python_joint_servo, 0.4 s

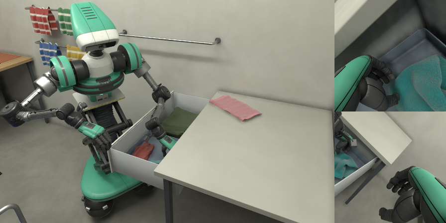R joints 45 64 -31 118 74 -57 -1, 526 -195 281, 13 11 -99, 75 64 17, 43, tips 15 18 125, 21 76 126, 4 75 125, -13 76 122, -27 78 109. L joints 43 25 -51 90 3 -83 74, 571 139 61, -1 1 -100, -88 -47 0, 28, tips 14 -25 124, 21 -68 126, 4 -68 125, -13 -69 122, -28 -71 110. Torso joints 180. Base. Camera 1454 -457 976, -72 48 -50, 57 82 -4
right.servo_j([0.791, 1.125, -0.546, 2.059, 1.290, -0.994, -0.012])
right.gripper.move(0.043)
right.move_thumb(0.015, 0.018, 0.125)
right.move_index(0.021, 0.076, 0.126)
right.move_middle(0.004, 0.075, 0.125)
right.move_ring(-0.013, 0.076, 0.122)
right.move_little(-0.027, 0.078, 0.109)
left.servo_j([0.750, 0.428, -0.887, 1.573, 0.057, -1.446, 1.296])
left.gripper.move(0.028)
left.move_thumb(0.014, -0.025, 0.124)
left.move_index(0.021, -0.068, 0.126)
left.move_middle(0.004, -0.068, 0.125)
left.move_ring(-0.013, -0.069, 0.122)
left.move_little(-0.028, -0.071, 0.110)
torso.move(0.180)
base.move(0.000, 0.000, 0.000)

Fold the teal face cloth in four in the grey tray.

right.move_thumb(0.015, 0.018, 0.124)
right.move_index(0.021, 0.075, 0.126)
right.move_middle(0.004, 0.076, 0.125)
right.move_little(-0.028, 0.077, 0.109)
left.servo_j([0.761, 0.418, -0.879, 1.530, 0.073, -1.418, 1.281])
left.gripper.move(0.032)
left.move_thumb(0.015, -0.023, 0.124)
left.move_index(0.021, -0.070, 0.126)
left.move_middle(0.004, -0.070, 0.125)
left.move_ring(-0.013, -0.070, 0.122)
left.move_little(-0.027, -0.072, 0.110)
